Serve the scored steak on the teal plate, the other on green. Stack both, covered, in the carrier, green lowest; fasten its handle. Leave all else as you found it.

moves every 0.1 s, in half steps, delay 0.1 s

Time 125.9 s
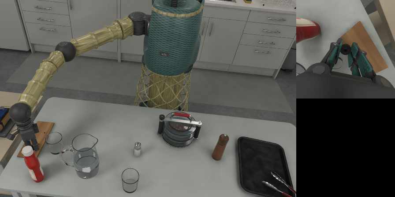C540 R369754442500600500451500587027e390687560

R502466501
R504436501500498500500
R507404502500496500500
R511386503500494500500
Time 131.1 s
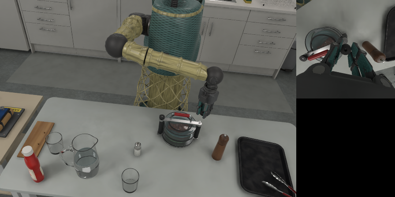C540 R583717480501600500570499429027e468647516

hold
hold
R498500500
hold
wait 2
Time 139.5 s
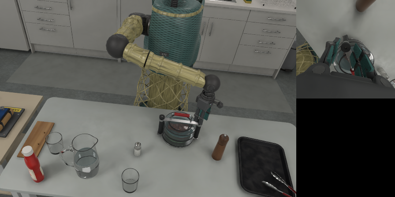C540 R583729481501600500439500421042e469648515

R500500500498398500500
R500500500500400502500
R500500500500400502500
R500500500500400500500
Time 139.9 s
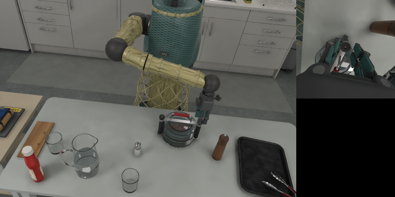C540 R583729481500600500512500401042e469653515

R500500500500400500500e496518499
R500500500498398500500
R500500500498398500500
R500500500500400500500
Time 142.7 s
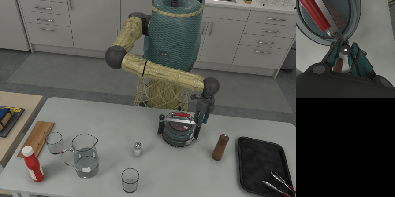C540 R582733481500600500586500552027e467663514

R500500500500602498500
R498500500500602498500
R498500500500600498500e498498500
R498500500501600498500
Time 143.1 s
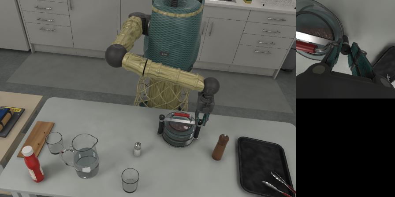C540 R583733481500600500597500477027e468660514

R500500500501602498500
R500500500500602500500
R500500500500600500500
R500500500500600500500
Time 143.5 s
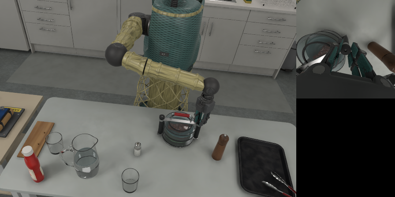C540 R583733481501600500553500415027e468659514

R498500500500600500500e500490502
R498500500500602500500
R500500500500602500500
R500500500502602500500
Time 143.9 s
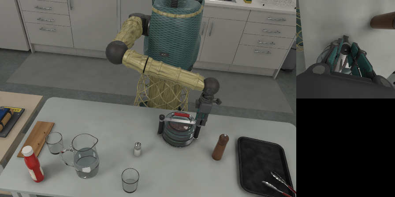C540 R583733481500600500479500402027e469656514

R500500500501600498500e498492500
R500500500500600498500
R500500500502600500500
R500500500502600500500
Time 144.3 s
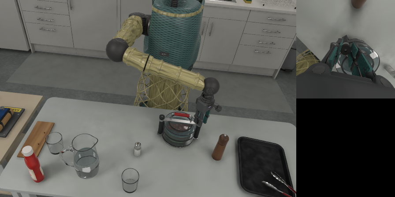C540 R583733481500600499417500445027e469652514

R500500500500602498500
R500500500500602498500e502488501
R500500500501600498500
R500500500501600498500
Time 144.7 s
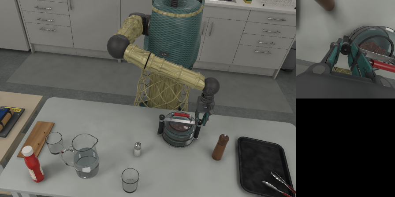C540 R583733481500600500402500520026e471648515

R500502500500600500500
R500502500500600500500
R500502500500602500500
R500502500500602500500
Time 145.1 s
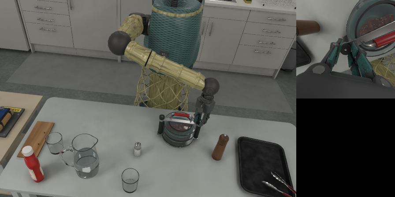C540 R583733481501600500443500582026e472643516

R500502500500598500500e507480504
R500502500500566500500
hold
R502502500500504500500
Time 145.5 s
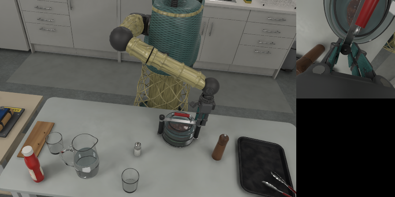C540 R583733481500600500507500600026e474639517

hold
R502502500500500500515
hold
hold
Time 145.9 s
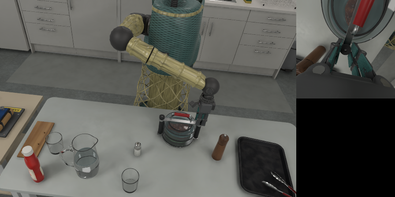C540 R583733481500600500509500600026e474638517

R500500500
R500498500500496500500
R500492500500464500500
R498488500500424500500
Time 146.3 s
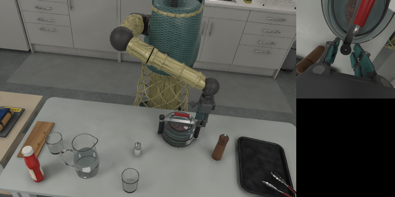C540 R583734481500600500508500600042e474639517

R498484500500404500500
R498484500500400500500
R500486500500400500500
R500492500498400500500e491524496
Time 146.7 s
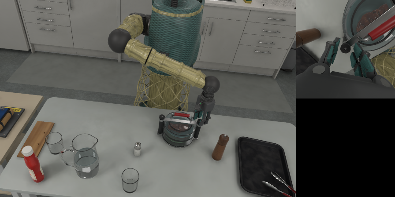C540 R582730481501600500445500583042e472642516

R500498500498398500500e491526496
R500500502500398500500
R502500501500400500500
R500500500498400500500
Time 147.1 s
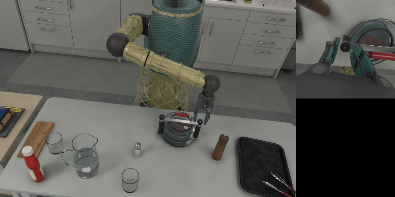C540 R582729481501600500402501520042e470647515

R500500500498400500500
R500500500500400500500e495522497
R500500500500398500500
R500500500500400500500
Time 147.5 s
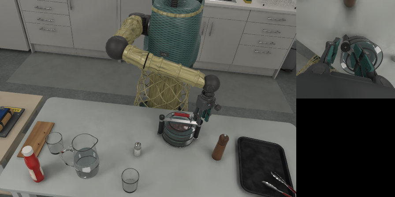C540 R582729481501600500416501446042e469651515

R500500500498400500500
R500500500498400500500e497522497
R500500500500400502500
R500500500500400502500
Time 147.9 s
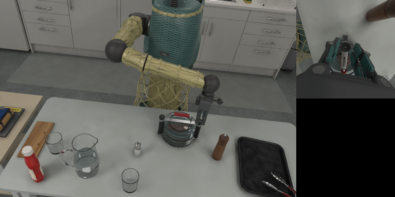C540 R582729481501600500478500403042e468655514

R500500502498398500500
R500500502498398500500
R498500500500400500500e498518499
R500500500500400500500
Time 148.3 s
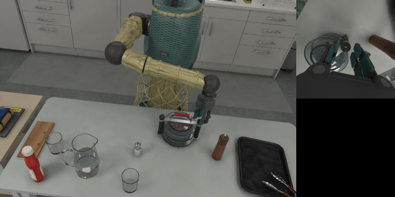C540 R582729481500600500552499415042e467657514

R500500500500400500500
R500498500498398500500
R500500500498398500500
R500500502500400502500e501516498
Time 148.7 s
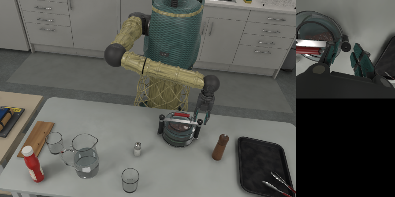C540 R582729481501600500597499476042e467660514

R500500502500400502500
R502500500498400500500
R500500500498400500500
R500500500500404500500
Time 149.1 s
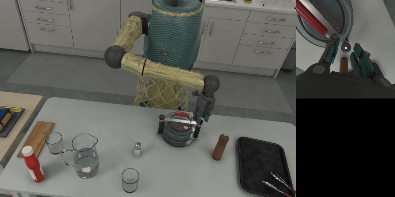C540 R582730481500600500586500551042e467662514

R500500500500438500500
R500500500500478500500
hold
hold
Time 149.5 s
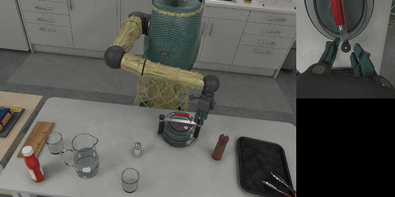C540 R582729481501600500554500584042e467663514

R500512502
R502522501
R502520501
R500510500500500500460
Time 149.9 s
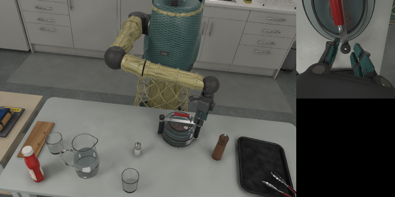C540 R582732481501600500554500584042e467664514

R498502500500500500460
R500500500500500500460
R500500500
R500500500500506500500
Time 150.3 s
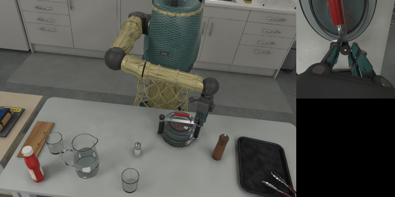C540 R582733481501600500554499584027e467665514

R500500500500544500500
R500500500500582500500
R500500500500598500500e500498500
R500500500500600500500
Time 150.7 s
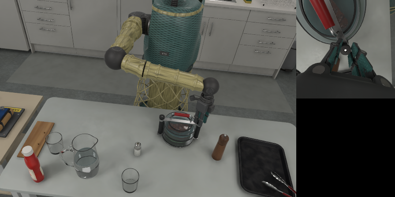C540 R582733481501600500578500563027e467664514

R500500500500600500500
R500500498502600500500
R498500499502602500500
R498500499500602500500e498498500
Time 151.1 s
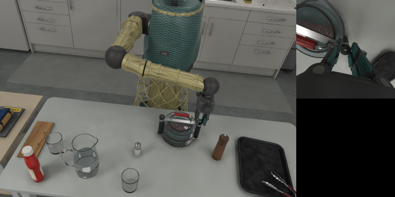C540 R583733481500600500600500491027e468662514

R498500500500600500500
R498500500500600500500
R498500500500602500500
R498500500500602500500
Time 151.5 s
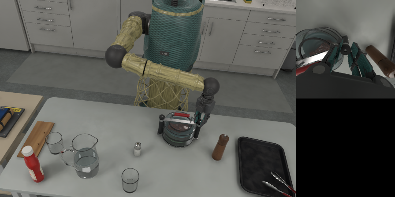C540 R583733481500600500565500424027e468661514

R498500500500600500500
R498500500500600500500e498498500
R498500500500602500500
R498500500500602500500
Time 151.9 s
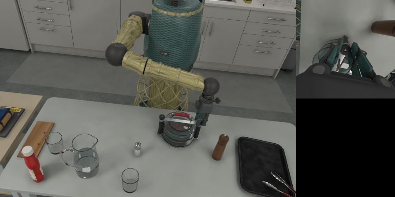C540 R583733481500600500493500400027e468659514

R498500500502602500500
R499500502502600500500
R499500502500600500500
R499500502500602500500
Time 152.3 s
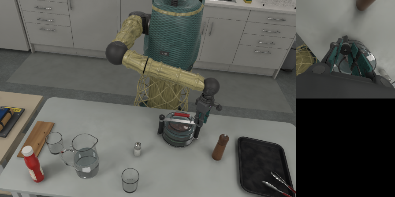C540 R583734481500600500425500434027e469656514

R499500502501600498500e500490502
R500500502501600498500
R500500502502602500500e502490501
R500500502500602500500
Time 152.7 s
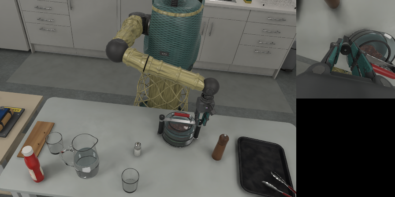C540 R582734481501600500400501505027e469653514

R500500502500600500500
R500500502502600500500
R502500501502600500500e502488501
R502500501500600500500
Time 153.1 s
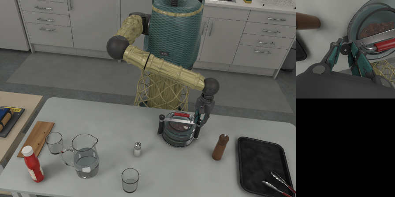C540 R582734481500600500433500574027e470649515

R502500501500602500500
R502500501500592500500
R502500500500554500500
hold
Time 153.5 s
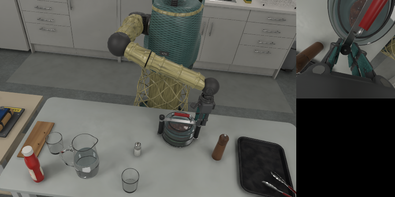C540 R582734481500600500501500600027e472645515

hold
R502500500500500498515
hold
R502500500500498500500
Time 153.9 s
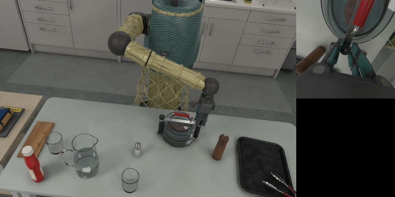C540 R582734481500600500509500600028e472644515

hold
hold
R498494500500472500500
R498488500500430500500e489516498
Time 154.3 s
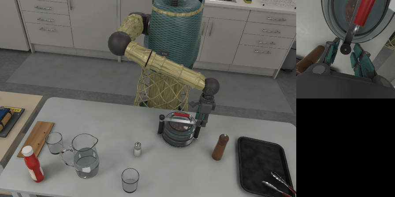C540 R583734481500600500508500600042e472644515

R500484500500406500500e489518498
R500482500500402500500e493516498
R500486502498400500500
R500494502498398500500
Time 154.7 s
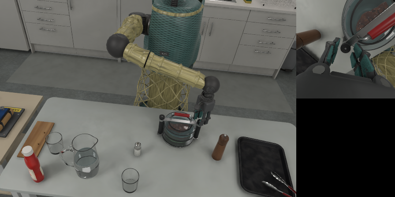C540 R582730481501600500448500585042e470647515

R500500500500398500500
R500500498500400500500
R500500500498402500500e497522497
R500498502498404500500
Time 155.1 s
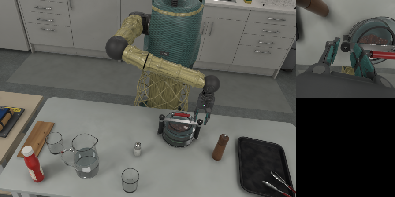C540 R582730481501600500403501524042e469651515

R500500500500402500500
R500500500500402500500
R500500500498402500500
R500500500498402500500e498518499
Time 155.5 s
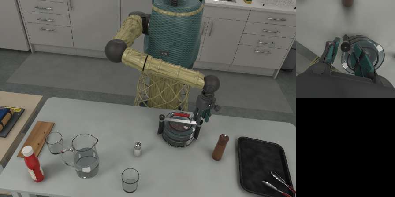C540 R582730481501600500413501451042e468654514

R500500502500402502500
R500500500500402502500
R500500500498410500500
R500500500498444500500
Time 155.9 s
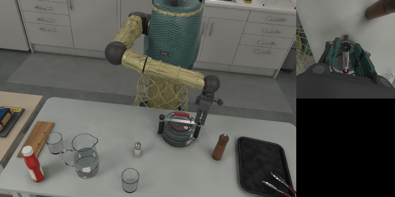C540 R582730481500600500470500405042e468657514

R500500500500480500500
hold
hold
R502510501
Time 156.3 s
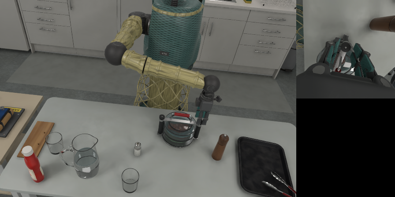C540 R582730481501600500495500400042e467658514

R504520501
R502518501
R500510502500500500460
R500504500500500500460
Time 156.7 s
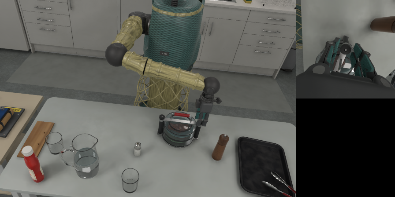C540 R583733481500600500495500400042e468659514

R500502500500500500460
hold
R500502502500508500500
R500502500500542500500e500502500
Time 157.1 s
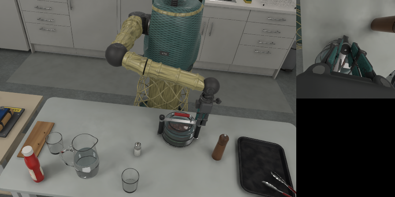C540 R583733481500600500495500400027e468659514

R500502500502578500500
R500502500502596500500
R500502502500600500500e500496500
R500502502500600498500
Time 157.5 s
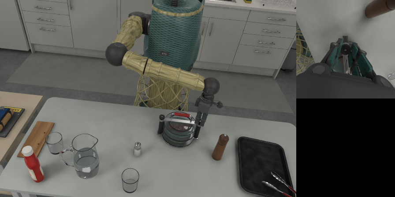C540 R583733481500600500447500415027e468658514

R500502502501600498500
R500502502502602500500
R500502502502604500500
R500502502502604500500
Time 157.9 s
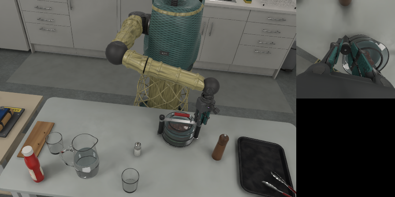C540 R583733481500600500403500475027e469656514

R500502502500604500500
R500502500500604500500e500490502
R500502500502606500500
R500502500501600498500
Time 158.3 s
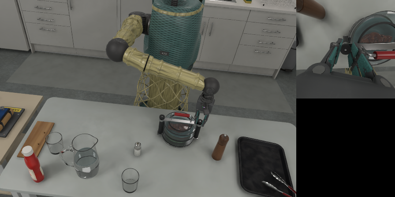C540 R583733481500600500414500551027e469653514

R500500500500580500500
R500500500500554500500
R500500500500530500500
hold
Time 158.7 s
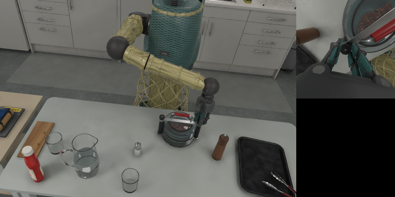C540 R583734481501600500454500589027e470650515

hold
R500500500500518500500
R500498500500530500500
R498498500500522500500
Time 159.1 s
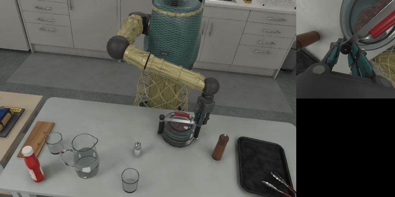C540 R583734481501600500463500593027e470649515

R498498500500508500500
hold
hold
R500498500500516500500
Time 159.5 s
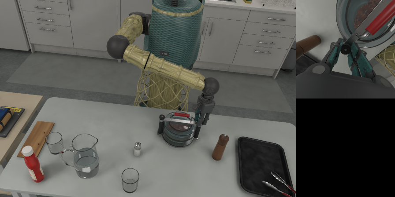C540 R583734481501600500472500596026e470649515

R500498500500530500500e500500500
R500498500500522500500
hold
R500498500500504500500
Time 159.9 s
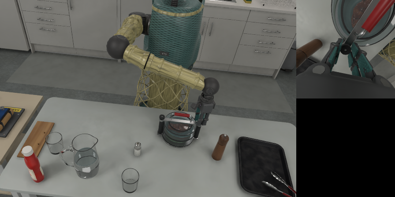C540 R583733481501600500485500599027e470649515

hold
R500498500500506500500
R500498500500518500500
R500498500500530500500
R500498500500522500500
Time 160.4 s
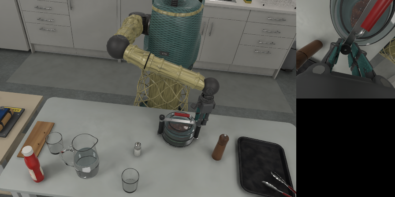C540 R583733481501600500490500600027e470648515

hold
hold
R500498500500504500515
hold
